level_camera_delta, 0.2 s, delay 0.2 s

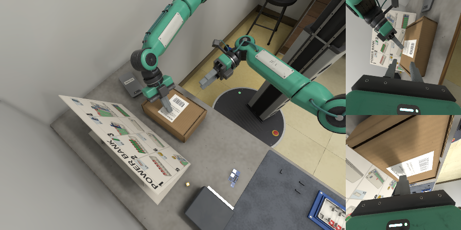R -31 594 313, 36 82 -45, 79 0 62, 0. L 106 554 401, -76 33 -56, 22 94 26, 37. Base. Camera 697, -2 90 43, 100 3 0

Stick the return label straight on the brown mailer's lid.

R517511522500500500501 L533465504499499500563 B500500500
